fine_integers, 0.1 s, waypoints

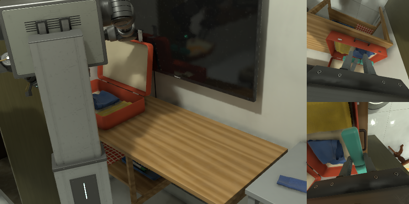R 475 -65 944, 20 14 -97, -57 82 0, 34. L 365 70 987, 33 -47 -82, 82 57 0, 30. Base. Camera -1393 -15 1727, 87 -21 -44, -27 -96 -7
47488,-6541,94388,-8744,27674,1064,3407,36515,6953,98687,11918,22803,-3736,2987,0,0,0

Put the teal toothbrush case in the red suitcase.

47573,-6510,94382,-8672,27675,1046,3201,36531,7040,98561,11932,22792,-3703,2987,286,-6,-448
